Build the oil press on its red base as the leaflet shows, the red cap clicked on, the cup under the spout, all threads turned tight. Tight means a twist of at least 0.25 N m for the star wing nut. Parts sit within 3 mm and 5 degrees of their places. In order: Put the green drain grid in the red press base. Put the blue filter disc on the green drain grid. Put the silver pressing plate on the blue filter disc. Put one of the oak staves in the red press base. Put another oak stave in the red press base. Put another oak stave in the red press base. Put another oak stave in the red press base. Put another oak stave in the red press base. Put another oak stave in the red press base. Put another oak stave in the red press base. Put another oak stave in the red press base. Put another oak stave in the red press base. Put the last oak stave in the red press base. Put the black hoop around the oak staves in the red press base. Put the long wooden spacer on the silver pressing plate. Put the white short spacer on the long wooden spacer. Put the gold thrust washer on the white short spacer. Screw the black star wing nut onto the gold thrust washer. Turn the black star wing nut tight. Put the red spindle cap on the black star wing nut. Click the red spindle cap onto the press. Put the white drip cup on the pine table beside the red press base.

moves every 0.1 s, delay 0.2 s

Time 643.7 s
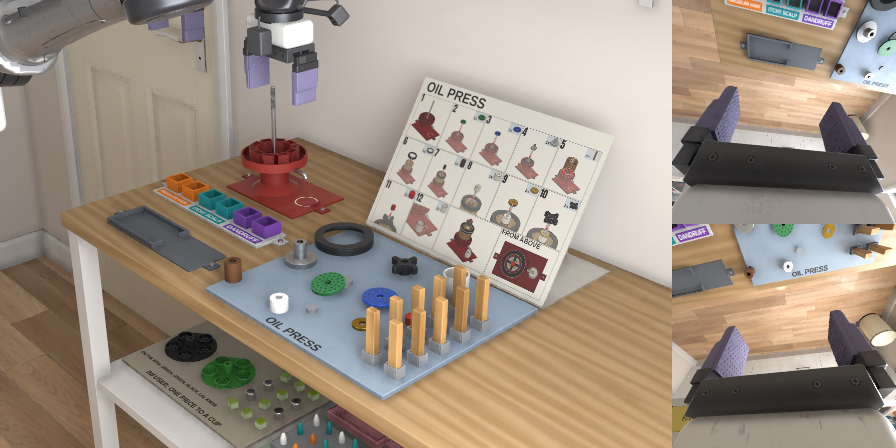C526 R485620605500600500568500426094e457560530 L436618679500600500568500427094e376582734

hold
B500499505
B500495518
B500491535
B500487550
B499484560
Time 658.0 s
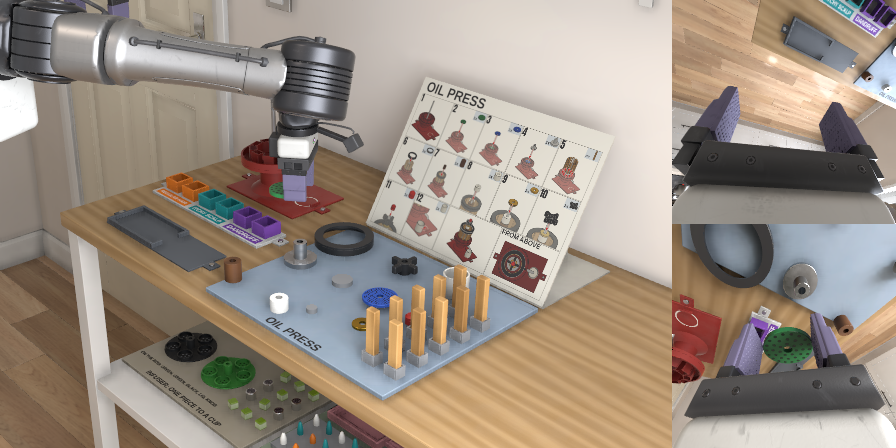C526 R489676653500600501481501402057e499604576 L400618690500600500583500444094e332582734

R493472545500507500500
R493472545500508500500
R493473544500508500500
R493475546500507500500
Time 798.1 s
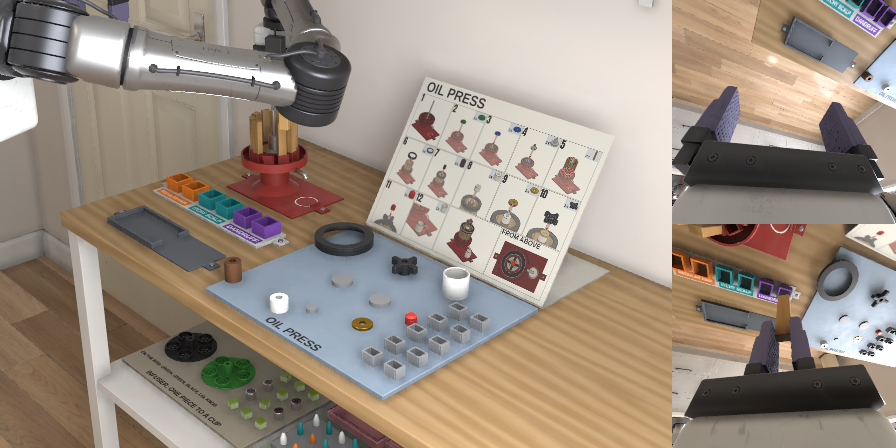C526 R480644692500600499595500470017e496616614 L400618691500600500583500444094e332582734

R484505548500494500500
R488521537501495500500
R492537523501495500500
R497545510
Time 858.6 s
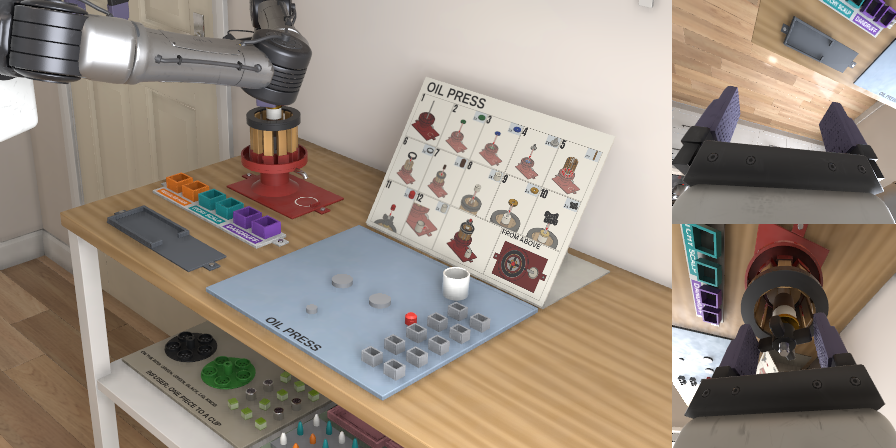C526 R475663725500600500508500600064e481620644 L400618691500600500583500444094e332582734

R500500500500444500500
R500500500500444500500
R500500500500443500500
R500500500500447500460
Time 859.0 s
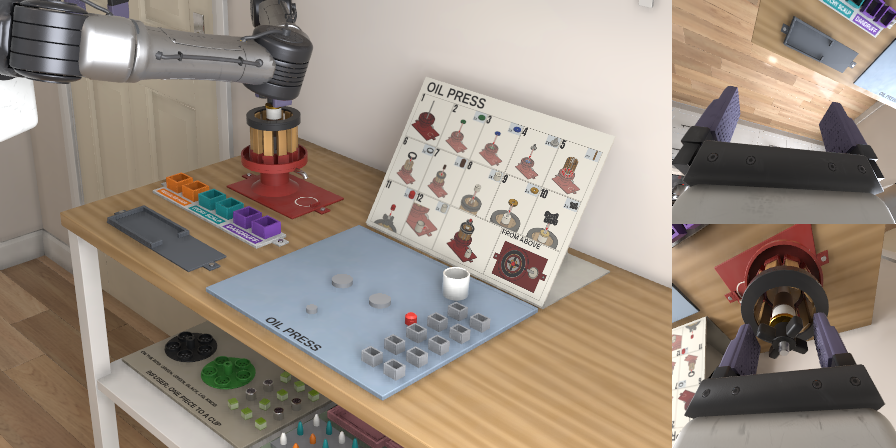C526 R475663725500600500431500572064e482619643 L400618690500600500583500444094e332582734

R500499500500468500460
R500500500500488500460
hold
hold
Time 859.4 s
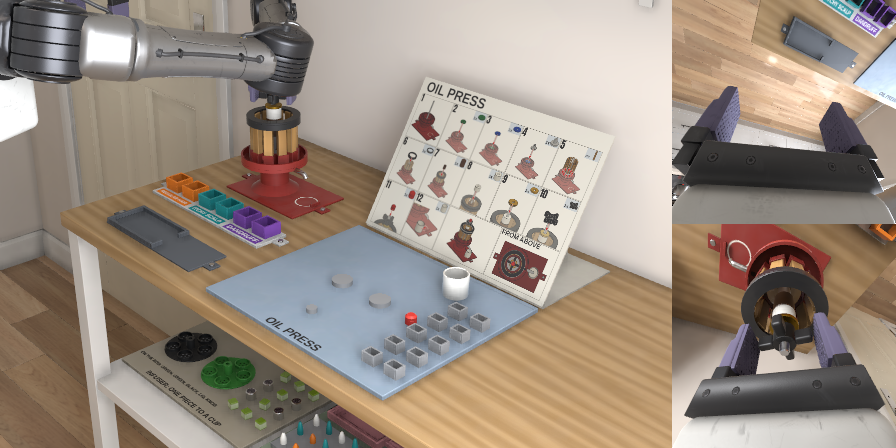C526 R475663725500600500402500520064e482618643 L400618690500600500583500444094e332582734

R500500500500501500460
R500500500500501500490
R500500500500500500490
R500500500500500500490
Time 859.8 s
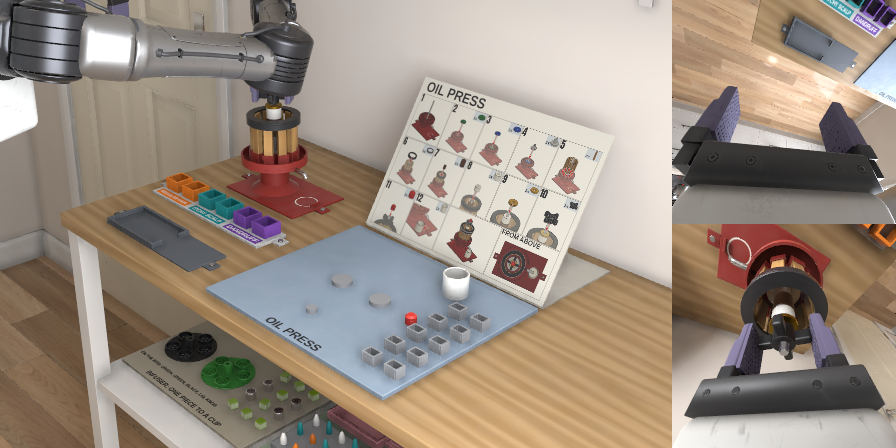C526 R475663725500600500402500520055e482618643 L400618691500600500583500444094e332582734

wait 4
R500500500500523500500e500499501
R500500500500547500500
R500500500500556500500
R500500500500556500500
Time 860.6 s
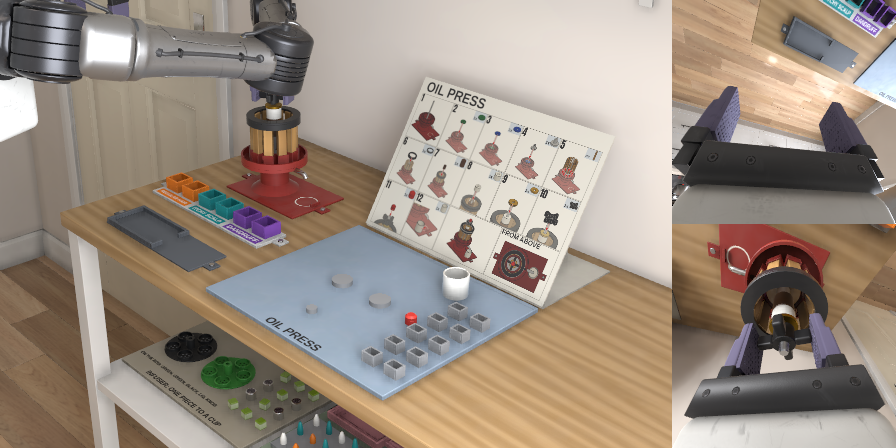C526 R475663725500600500414500551055e482618643 L400618690500600500583500444094e332582734

R500500500500557500500
R500500500500556500500e499503500
R500500500500556500500
R500500500500557500500
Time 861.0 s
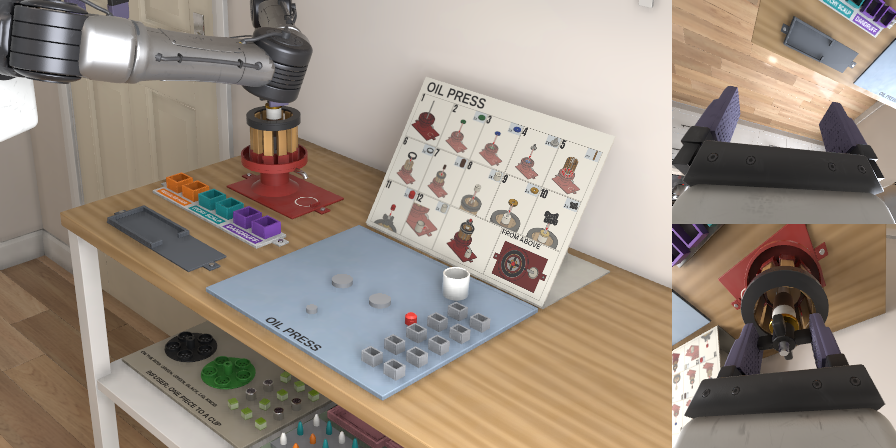C526 R475663725500600500481500598055e481620644 L400618690500600500583500444094e332582734

R500500500500557500500
R500500500500556500500
R500500500500556500500e498505500
R500500500500557500500
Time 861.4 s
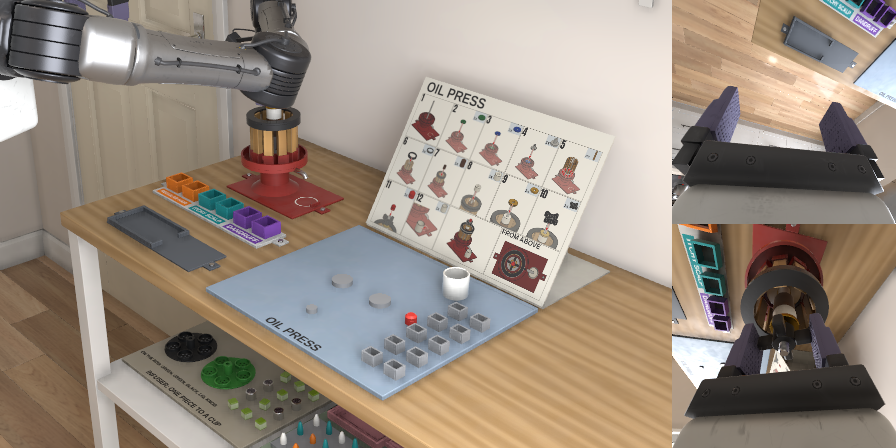C526 R475663725500600500561500579055e480623644 L400618690500600500583500444094e332582734

R500500500500557500500
R500500500500556500500
R500500500500556500500
R500500500500556500500e498505499
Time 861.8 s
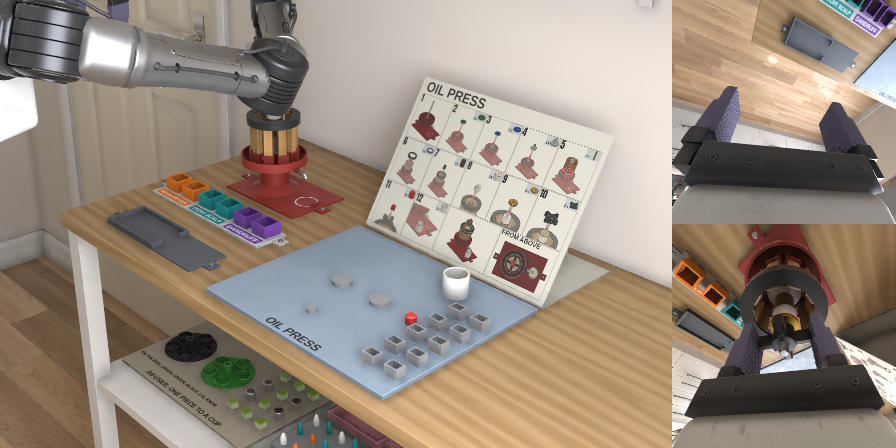C526 R475663725500600500600500506055e479626644 L400618690500600500583500444094e332582734

R500500500500557500500
R500500500500557500500
R500500500500556500500
R500500500500556499500
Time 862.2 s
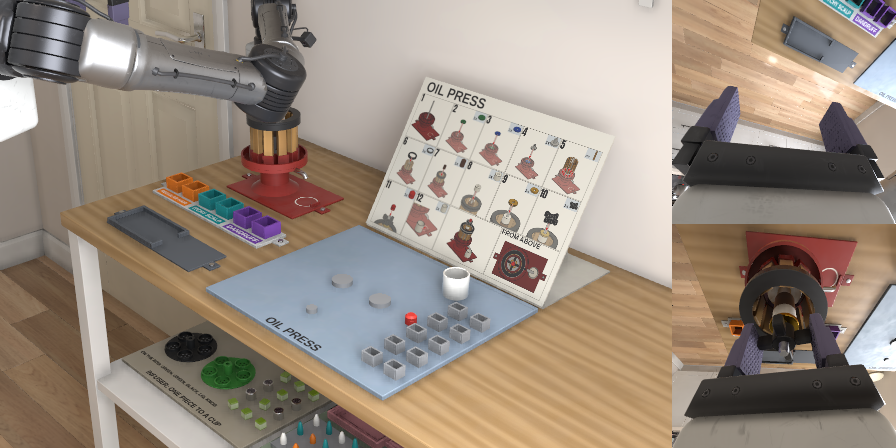C526 R475663725500600500571500429055e477629644 L400618690500600500583500444094e332582734

R501500500500557500500
R501500500500557500500
R501500500500557500500e495507502
R500500500500556500500
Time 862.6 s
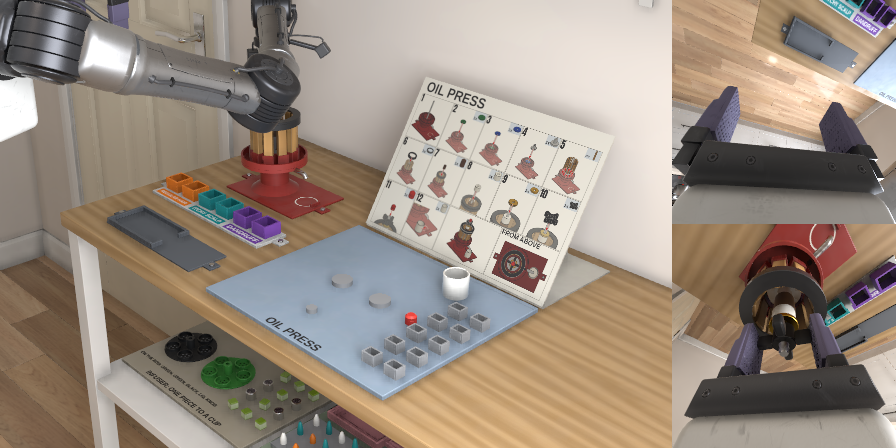C526 R475663725500600500494500400055e474634645 L400618690500600500583500444094e332582734

R501500500500556500500
R500500500500553500510
R501500500500533500509
R500500500500512500500
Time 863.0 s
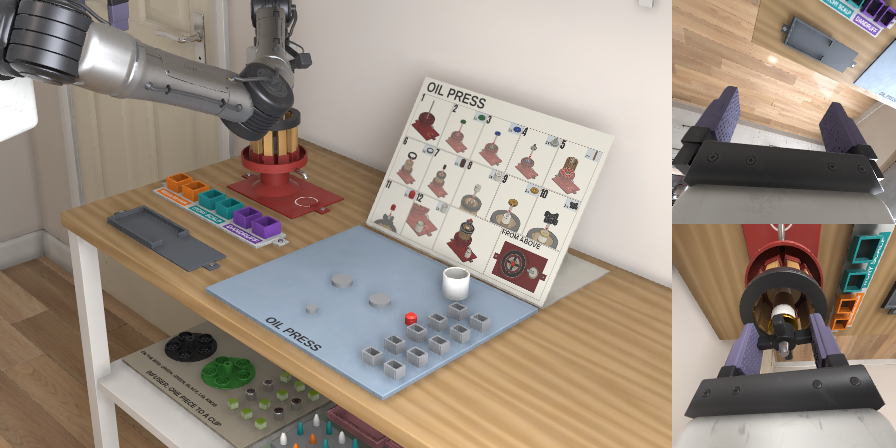C526 R475664725500600500423500437055e471638646 L400618691500600500583500444094e332582734

hold
hold
hold
hold
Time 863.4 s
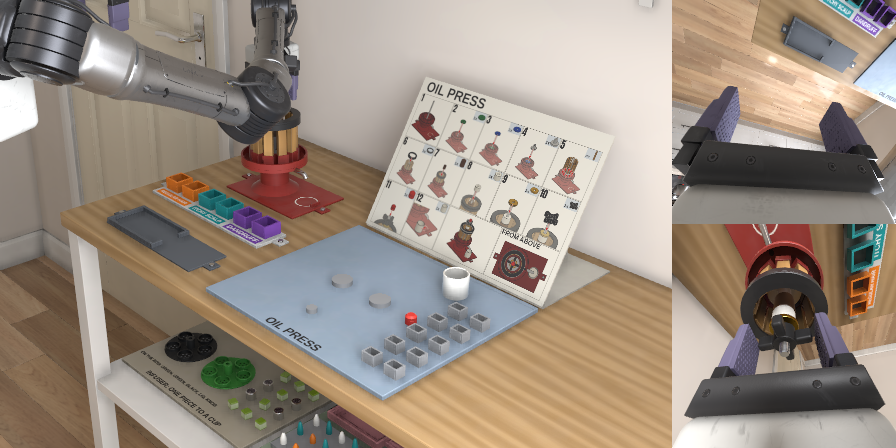C526 R475664725500600500416500445064e471638646 L400618690500600500583500444094e332582734

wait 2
R500500500500476500500
R500500500500453500500
R501500500500445500500e510487497
R501499500500444500500
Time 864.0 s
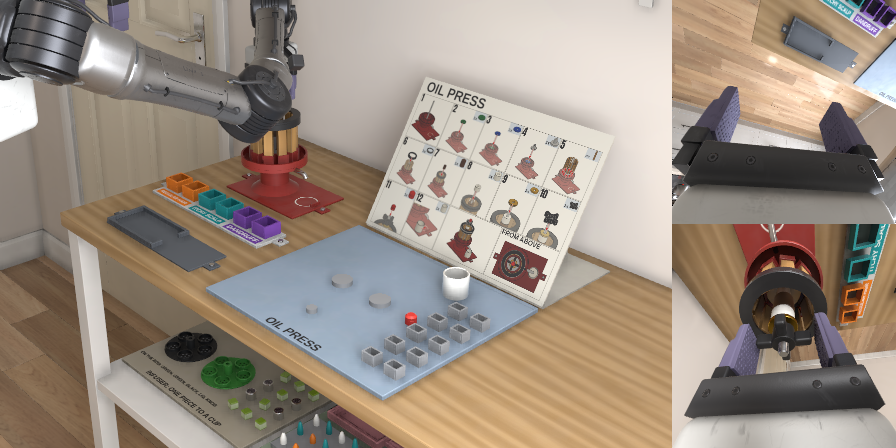C526 R475664725500600500440500420064e472637646 L400618690500600500583500444094e332582734

R501499500500444500500
R500500500500444500500
R500500500500443500500
R500500500500443500500
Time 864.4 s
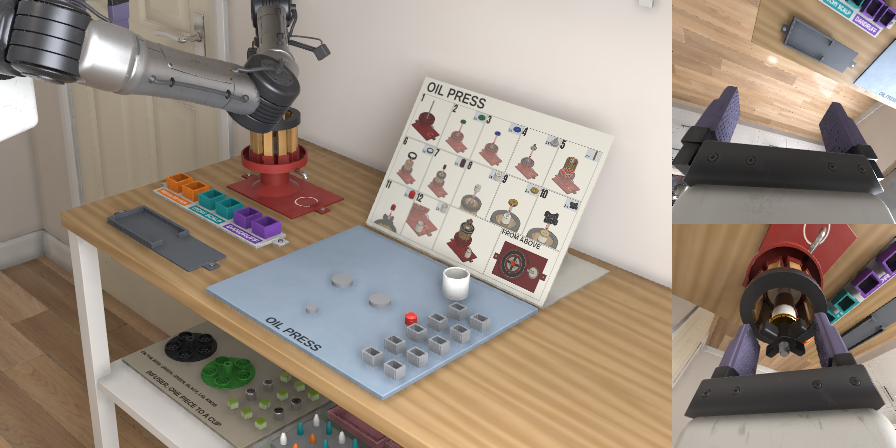C526 R475664725501600500520500402064e476632645 L400618690500600500583500444094e332582734

R500500500500444500500
R500500500499444500500e506489499
R500499500500444500500
R500499500500444500500
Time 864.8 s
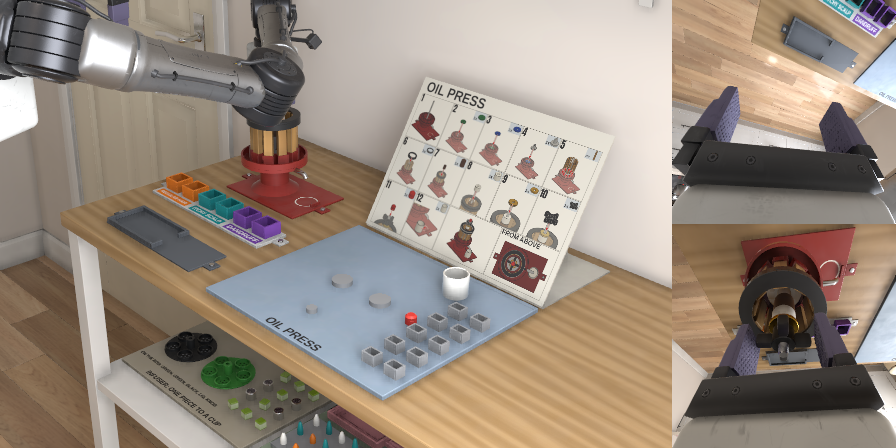C526 R475664725501600500587500450064e478628644 L400618690500600500583500444094e332582734

R500500500500444500500
R500500500500444500500
R500500500500443500500
R500500500500443500500
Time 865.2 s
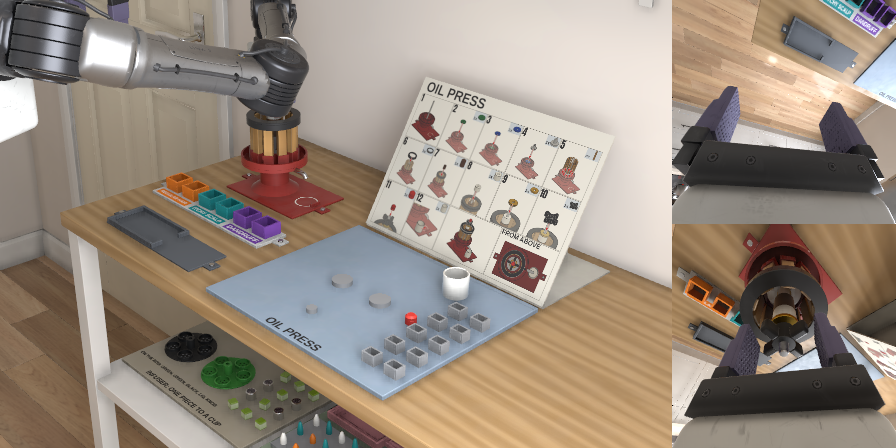C526 R475664725500600500595500531064e480625644 L400618691500600500583500444094e332582734

R500500500500444500500e504490499
R500500500499444500500
R500499501500443500500
R500500500500444500500
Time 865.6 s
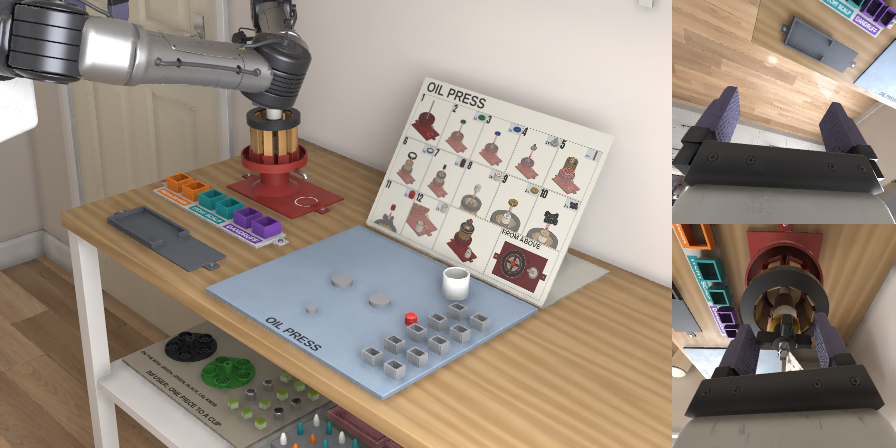C526 R475663725500600500539500592064e481622644 L400618690500600500583500444094e332582734

R500500499500444500500
R500500500500444500500
R500500501500444500500
R500500500500444500500
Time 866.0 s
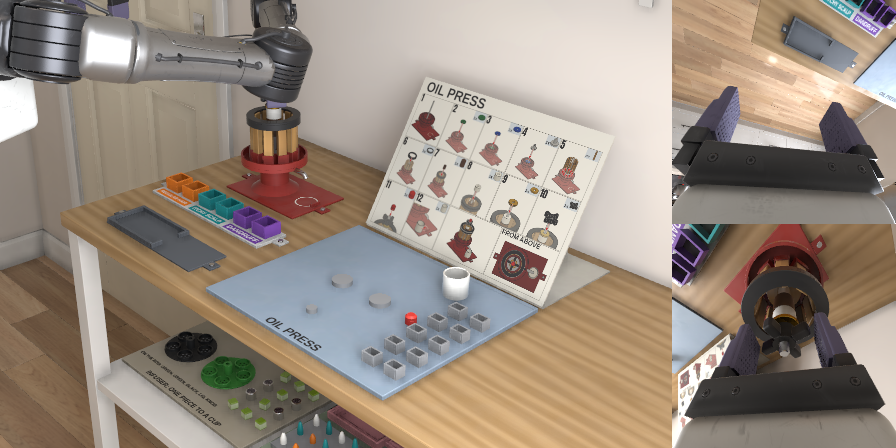C526 R475663725500600500457500590064e481620644 L400618690500600500583500444094e332582734

R500500500500444500500e502493499
R500500500500447500460
R500500500500467500460
R500500500500488500460
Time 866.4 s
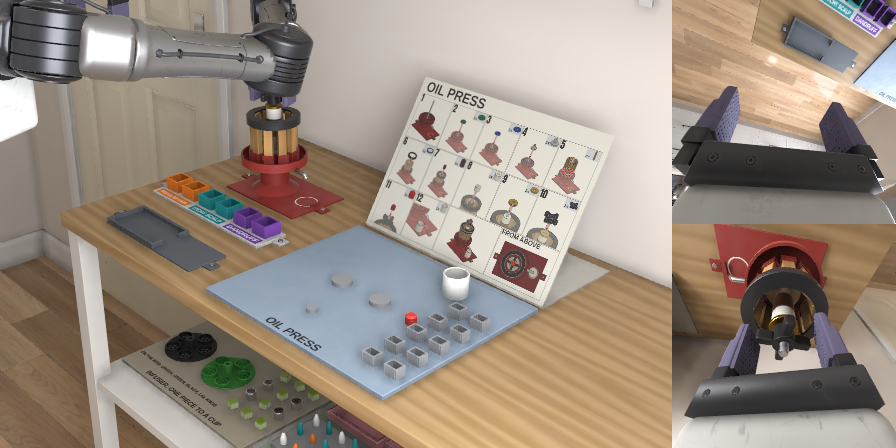C526 R475663725500600500405500530064e482617644 L400618690500600500583500444094e332582734

R500500500500498500460
R500500500500500500460
R500500500500501500490
R500500500500500500490
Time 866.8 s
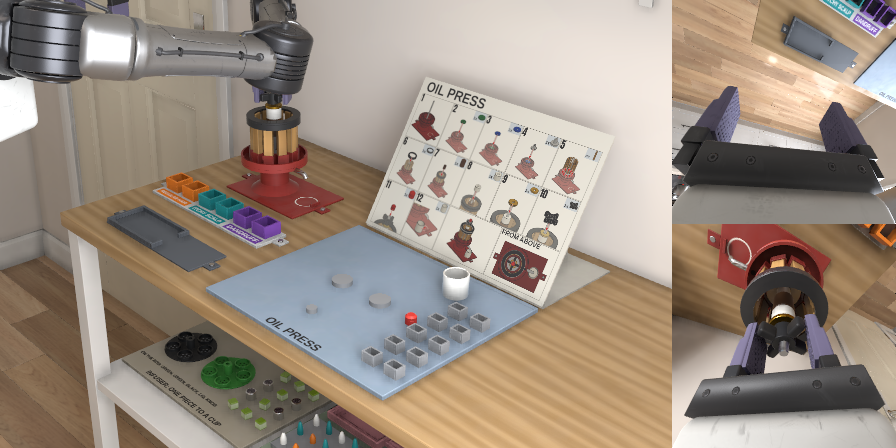C526 R475663725500600500402500520046e482617644 L400618691500600500583500444094e332582734

R500500500500500500490
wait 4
R500500500500524500500
R500500500500547500500
R500500500500556500500e500502498
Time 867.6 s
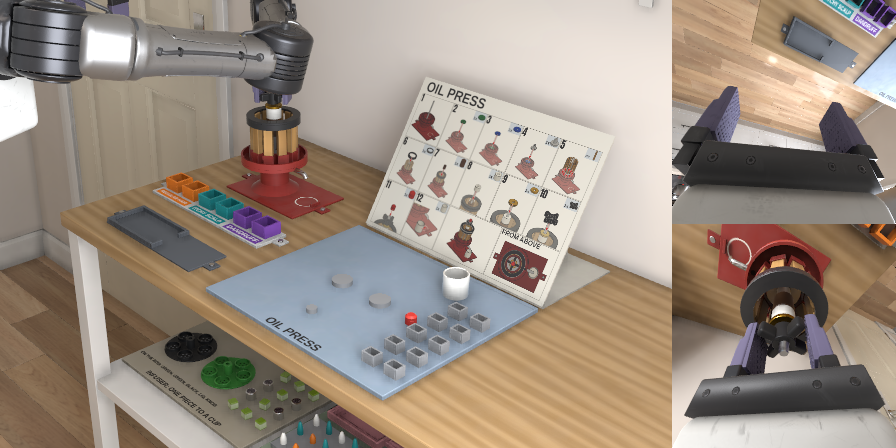C526 R475663725500600500406500533046e482618644 L400618691500600500583500444094e332582734

R500500500500556500500
R500500500500556500500
R500500500500556500500
R500500500500556500500
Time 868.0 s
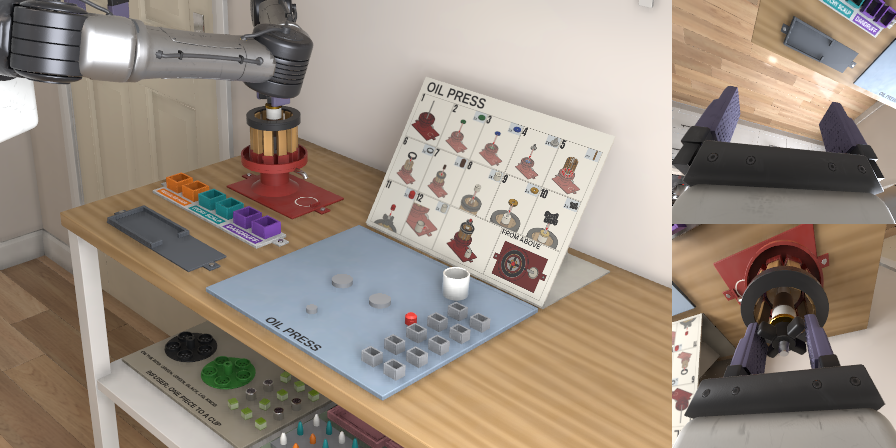C526 R475664725500600500462500592046e482619644 L400618690500600500583500444094e332582734

R500500500500557500500
R500500500500557500500
R500500500500556500500e498505501
R500500501500556500500
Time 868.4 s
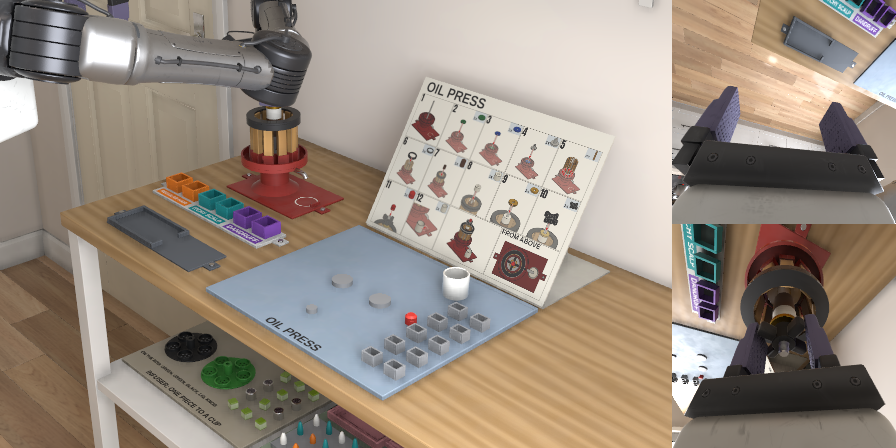C526 R475664725500600500544500590046e481623644 L400618690500600500583500444094e332582734

R500500501500557500500
R500500501500557500500
R500500501500556500500e498505500
R500500501500556500500
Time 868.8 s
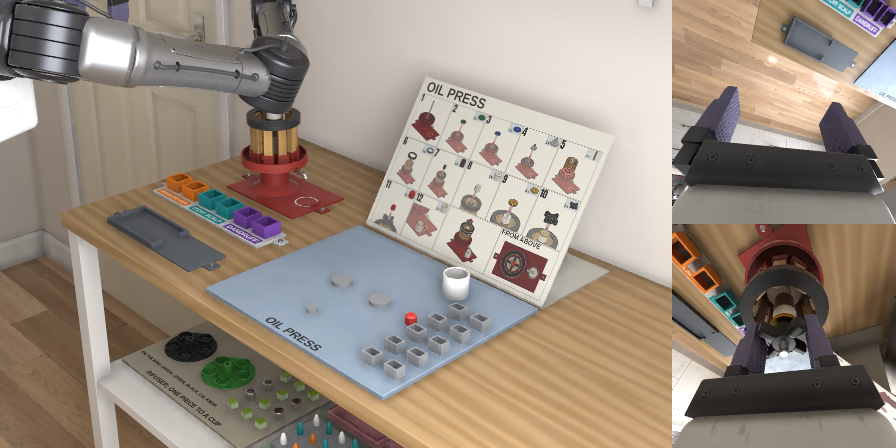C526 R475664725500600500596500526046e479626644 L400618690500600500583500444094e332582734

R500500501500556500500
R501500501500557500500
R501500501500557500500
R501500501500556500500
